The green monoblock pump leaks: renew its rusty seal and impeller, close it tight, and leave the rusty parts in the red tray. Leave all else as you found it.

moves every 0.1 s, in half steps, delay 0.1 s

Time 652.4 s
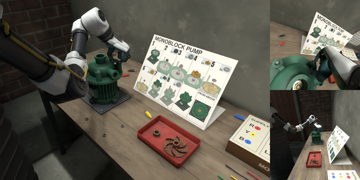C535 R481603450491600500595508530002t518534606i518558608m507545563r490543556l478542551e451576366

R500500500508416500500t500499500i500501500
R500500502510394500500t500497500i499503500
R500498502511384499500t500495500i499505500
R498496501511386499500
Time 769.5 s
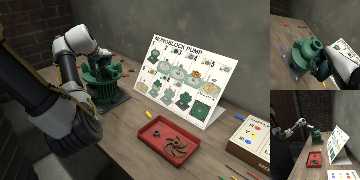C535 R461603432500600509540492591002t518534606i519557608m507544566r490540559l479540554e465581328

R497502497500622510500m500500497r500501498l500501498
R496502499500612510500
R496500499499590506500
R496500501499558504500t500505498i501494497m500501500r500501499
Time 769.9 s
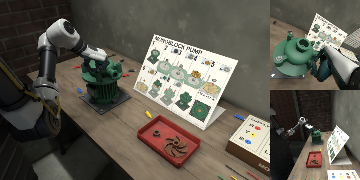C535 R461603431500600510595497532002t518534606i518557608m507544563r490541557l478540552e437588343

R498500501498506500500t500501499i500499499m500500501r500500501
R498500501499454496500t500498500i500502500r500500501l500500501
R500500502498414491500t501496501i500504500
R501500502499392489500t500495500i499505500
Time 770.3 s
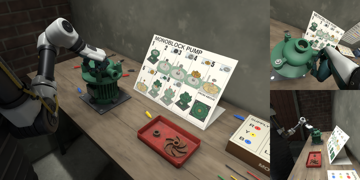C535 R461603431500600509592496539003t518533606i518559608m507544564r490541558l478541552e434588345

R500498502500382490500
R498496500500380490500t500498500
R496494501500384492500t500500501i500502500m500500502r500499501l500499501
R494494500500390492500t500505500i501495500m500500510r500499508l501498507
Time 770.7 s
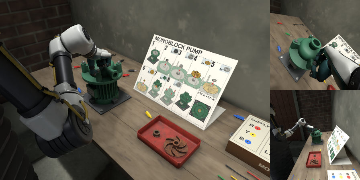C535 R462603432501600508532492595010t518528606i518563608m507544564r490542558l478541552e459584330

R493496502500400494500l501499507
R493496502500408494500t499505500
R495496503499416496500i500500499
R496496501501426496500t500499500i500498499
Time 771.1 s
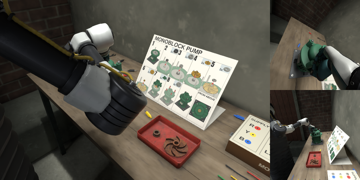C535 R461603432502600508462493592004t518533607i518560608m507544574r490541566l479539559e489562328

R498496501502452499500t501502497i501494497m500500498r500500498l500500498
R500496502500502502500t501506496i501491496m500500497r500500497
R500498500499546504500t501507496m500500497l501500497
R499498498500574506500i501491496m500500497r500500497
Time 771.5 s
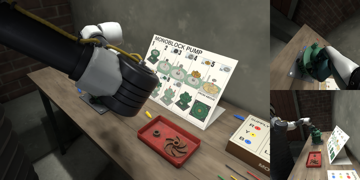C535 R461603432500600508446493584002t518534605i518558607m507544571r490541564l479539558e494554332

R499498498502584507500t500506498i501493497m500500497r500500497l501501498
R499498498500592508500i502491496m500500497r500500497l500500498
R499500498500602508500t500507497i502490495m500500497r500500497l500500498
R499500498500608508500m500500497l500500498
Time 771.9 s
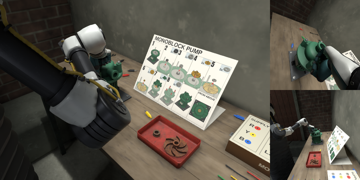C535 R461603432500600509506491599002t518534606i519558608m507544568r490540560l479540555e481570327

R499500498500614508500m500500497r500501497l500501498
R499500498500620510500i502490494m500500497l500501498
R496502499500620510500
R496500499498608508500m500501498r499501499l500501499
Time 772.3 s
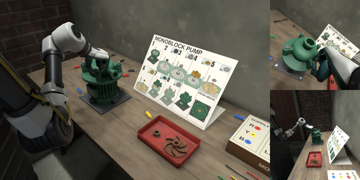C535 R461603431499600510578495562002t518534606i519557608m507544564r490541557l479541552e446588335

R496500499499588506500
R496500501497548503500t500504498i500495497
R498500501498494500500t500501500i500499500m500499501r501499500l500499500
R500500502499444496500t500498500i500502500
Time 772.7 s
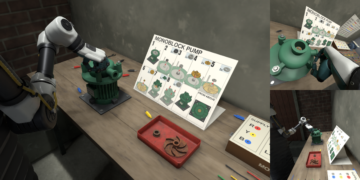C535 R461603431500600509598498517002t517534606i518558608m507545562r490542557l478541552e432587349

R500500502498408491500t500495502i500504500
R500500502499388489500t500495501i500505500
R500498502500380490500t500496500
R498496501500382490500t500500499i499503500m500500504r499500503l500500502
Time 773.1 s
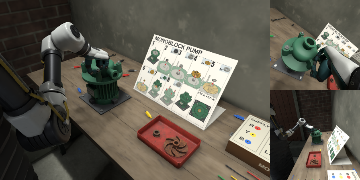C535 R461603432501600508565493575009t518529607i519562608m507544563r491541557l478540552e445588337

R496496501500386492500m500500506r499499504l500499503
R494496500500392492500t500505500i500494500m499500510r499499509l501499508
R493496502500400494500t500505500i501494500r500500507l501499506
R493496502500408494500i501494500
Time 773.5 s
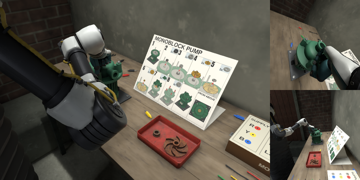C535 R461603432502600508490492599006t518531607i518561609m506543572r490540564l479539558e479572327

R493496502499416496500t500503500i500500499m500500501
R496496501501426496500t500500499i500496498
R498494501502448499500t500503497i501493496m500500497r500500497l500500498
R498496501500474500500t501507496i502490495
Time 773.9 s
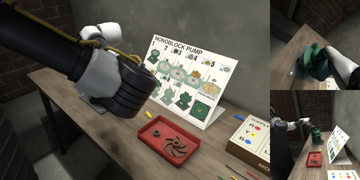C535 R461603432501600509438494578003t518533606i518559608m506543574r490540566l479539559e494555332

R498496500500492500500m500500497r500500497l501500497
Rt501508497i502490495m500500497r500500497
Rm500500497r500500497l501501497
R498498500500514502500m500500497r500500497
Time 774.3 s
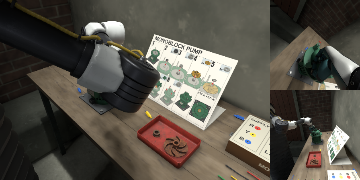C535 R461603432500600509433493574001t518534606i519558608m506543569r490540562l479539556e495553333

R499498498500538502500t500508496m500500497r500500497l500500498
R499500498499560504500m500500497l500500498
R499500498500576506500m500500497r500501497l500500498
R499500498500586506500
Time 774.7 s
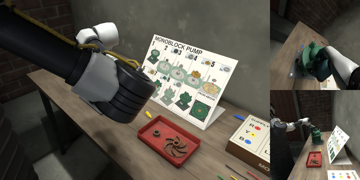C535 R461603432500600508459493591001t518534606i520558609m506544566r490540559l479540553e493557330

R499500498500596508500t500507497m500501498l500501499
R499500498502604509500
R499500498500610508500r499501499l500501499
R499500498500616508500i500491495l500501499
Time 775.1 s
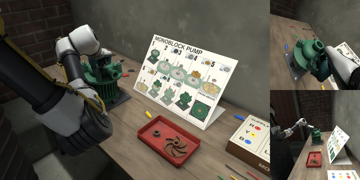C535 R461603432500600509529491595002t518534606i520558609m506544563r490541557l479541552e471577327

R496502499500620508500r500501499
R496502499498620510500t501506497r500501499
R497500497498606510500
R496500499499582506500i502492495
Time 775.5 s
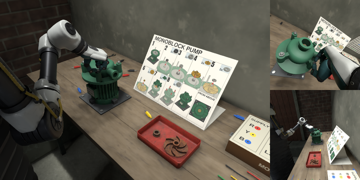C535 R461603431500600509592497540002t518534606i518557609m506545563r490542556l478542551e439588341

R496500499500536502500t500503498i501496498
R498500501499482498500t499500500i500501500
R500500502500434494500t499497500i499502500
R502500500500402492500t500495501i499505500
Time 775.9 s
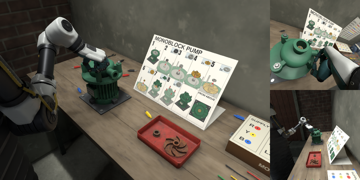C535 R461603431500600509596497529003t518534606i518558608m506545563r490543556l478542551e433587347

R500500500499384489500t500494500i499507500m500499503r500498502l500499502
R498496501500380490500t500495500m500500506r500499504l500499503
R495494503500382490500t500500499i500502500m500500506r500499507l501497504
R495494503500386490500t500502500i500500499m500500506r500499506l501499505
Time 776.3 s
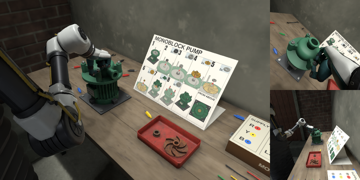C535 R461604432501600508544492589013t518527606i517565608m506544568r490541559l478540553e454586332

R493496502500392492500t500505500i501494499m500499506r500499506l501499506
R494496500500400494500t500505500
R493496502499408496500t500504500m500500502l500500502
R495496503501418496500i499500500
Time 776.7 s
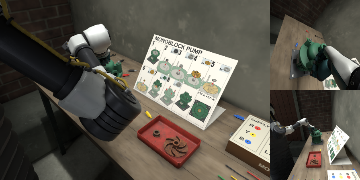C535 R461604432501600508471493595005t518532606i518561608m506543574r490540566l479539559e486565327

R495494503501430496500t500502500i500501500
R496494501500470498500t500502500i500501500
R498496501501520502500
R499498498500560506500t500501499i500496499
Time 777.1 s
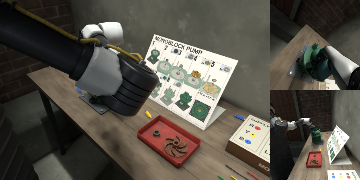C535 R461603432501600508441494580003t518534607i518561608m506543574r490540566l479539559e494554332

R497498497500580508500t501505497i501493497m500500497r500500497l500500498
R496498499502588509500t501508495i502491495l501500497
R498498501502596507500t501507496m500500497r500500497
R498498500500606506500t501508496i501491496m500500497r500500497l501501497
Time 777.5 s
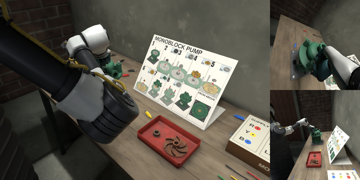C535 R461603432500600509495491599002t518534606i519560607m506543571r490540563l479539557e485566327

R498498500500612508500m500500497r500500497
R498498500500616510500t501509496m500500497r500500497l500500498
R496500499500620510500m500500497r500500497l500500498
R496500499498620508500
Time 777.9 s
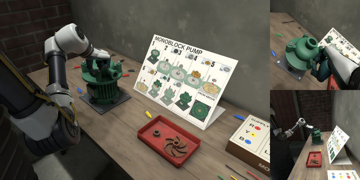C535 R461603431499600509569494572002t517534606i518558607m506543568r490540560l479540554e451586333

R496500501498602508500m500500497r500501498l500501498
R496500501499576506500t501508496i501494497
R498500501500526502500t501503499i500497499m500500499l501500500
R500500502499472496500t501499500i500501500m500500502r500499501l500499501
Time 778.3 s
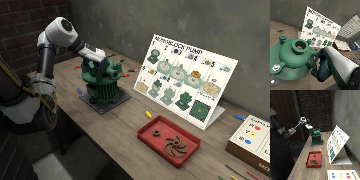C535 R461603431500600509599499516002t516534606i518558607m506543564r490541558l479541552e433587348

R500500502498426493500t501497500i500503500
R500500502498398491500t501496500i500504500
R500498502500384490500
R500496502500380490500i499503500m500500501r500500501l500500501
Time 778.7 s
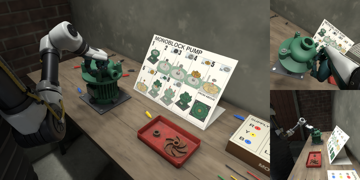C535 R461604432500600508575494566007t517530606i518562607m506543567r490540559l478539553e441588339

R498494501500382490500m500500504r500500502l500500503
R494494500500386492500t501501500i500499501m500500508r500501506l501499504
R492496500500394494500t500505500i500496501r500501506l501500505
R493496502500404494500t500505500i500495500
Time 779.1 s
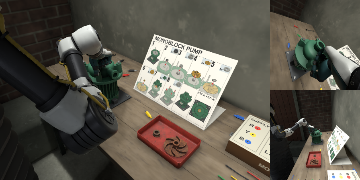C535 R461604432501600508501492600008t517530607i518563608m506543572r491540563l479539557e474576327

R495496503501410494500t500504500i501494500
R495496503501422496500t500502500l500500501
R497496503501438496500t500498500i500499499
R498496501500482500500t501501498i501496497m500500499l500500499
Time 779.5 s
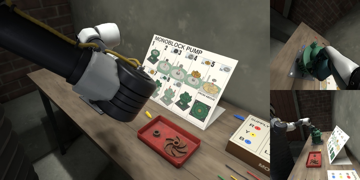C535 R461604432501600509443493582002t517534607i518559609m506543575r491541566l479539560e493556331

R498496500501530504500t501505496i501493495m500500497r500500497l500500497
R497498497500564506500t501509495i502492495
R497498497500580506500i501493496m500500497r499500497l501500497
R497498497500590506500t501509496i502491496m500500497r499500497
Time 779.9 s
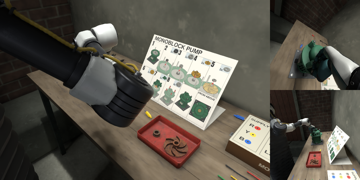C535 R461604432500600508465492593002t517534606i519558607m506543572r491541563l479539557e492558329

R499498498500598508500m500500497l501501498
R499498498502606509500m500500497r500500497l500500498
R499498498500614508500m500500497l500500498
R496500499500618510500m500500497r500501497l500500498
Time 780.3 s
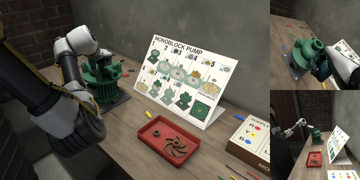C535 R461603432500600509537491593001t517534606i520558608m506543568r490540560l479540554e467580328

R496500499500618510500
R496500499498616508500m500500497r500501498l500501498
R496500501499598506500
R496500501499574504500
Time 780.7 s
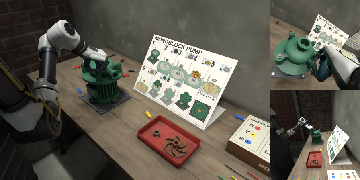C535 R461603431500600509594497535001t517534606i520558608m506543564r490541557l478540552e437588342

R496498501499540504500t502508496m500501499r500501499l500501499
hold
hold
R498498500
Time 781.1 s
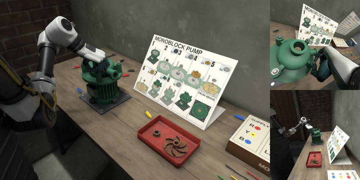C535 R461603431500600509599499511002t517534606i520557608m506544563r490542556l478541551e432587350

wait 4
R498498500
hold
hold
R498498500500496500500m500501500r500501500
